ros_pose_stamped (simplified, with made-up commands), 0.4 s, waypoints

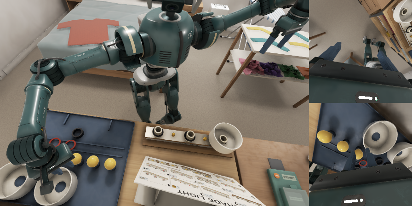R 374 -596 150, 0 1 -100, 20 -98 -1, 30. L 351 332 402, 0 0 -100, 0 -100 0, 110. Base. Camera 609 -397 736, -50 31 -81, 45 89 7
right_pose: {position: {x: 0.3741, y: -0.5961, z: 0.1500}, orientation: {x: -0.995, y: -0.099, z: 0.002, w: 0.003}}
right_gripper: {position: 0.0302}
left_pose: {position: {x: 0.3505, y: 0.3316, z: 0.4015}, orientation: {x: 1.000, y: 0.001, z: 0.000, w: 0.000}}
left_gripper: {position: 0.1100}
base: {forward: 0.0000, left: 0.0000, turn_left: 0.000}

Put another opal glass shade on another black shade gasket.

right_pose: {position: {x: 0.3745, y: -0.6094, z: 0.0934}, orientation: {x: -0.995, y: -0.102, z: 0.001, w: -0.001}}
left_pose: {position: {x: 0.3505, y: 0.3316, z: 0.4012}, orientation: {x: 1.000, y: 0.001, z: 0.000, w: 0.000}}
